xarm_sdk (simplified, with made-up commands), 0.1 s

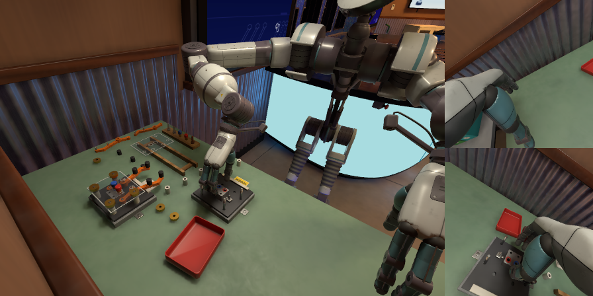R 700 -212 87, 2 5 -100, 99 -10 2, 53, tips 22 21 154, 34 96 155, 9 93 154. L 811 219 241, 1 -1 -100, -100 0 -1, 119, tips 21 14 152, 30 -130 154, 6 -130 154. Base. Camera 1167 80 600, -70 -43 -56, -55 84 4
right.set_servo_cartesian([700.0, -211.9, 87.4, 179.0, -2.9, 84.1])
right.set_gripper_position(379)
right.move_thumb(21.6, 20.6, 153.6)
right.move_index(33.6, 95.6, 155.1)
right.move_middle(9.2, 92.6, 153.9)
left.set_servo_cartesian([810.8, 219.2, 240.9, -179.7, -0.3, -90.1])
left.set_gripper_position(850)
left.move_thumb(21.4, 13.5, 151.9)
left.move_index(29.9, -129.6, 153.6)
left.move_middle(5.8, -130.1, 154.5)
base.move(0.0, 0.0, 0.0)

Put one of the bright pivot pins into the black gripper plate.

right.set_servo_cartesian([699.9, -211.9, 87.3, 179.0, -2.9, 84.1])
right.set_gripper_position(482)
right.move_thumb(21.6, -3.3, 154.6)
right.move_index(25.6, 120.6, 156.0)
right.move_middle(7.2, 55.6, 115.9)
